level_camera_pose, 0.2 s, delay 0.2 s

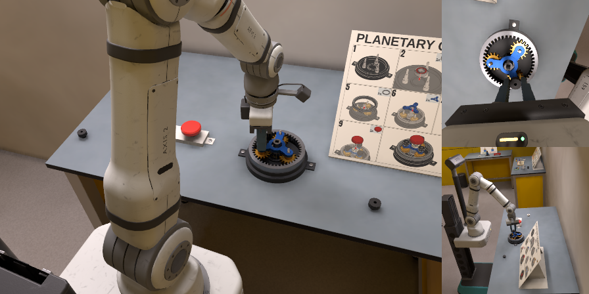R 50 633 661, 0 100 0, -12 0 -99, 23. Camera 710, -5 70 71, 100 7 0
R513658415500600500488500401023

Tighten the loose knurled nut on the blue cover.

R512658415500600500415500447012
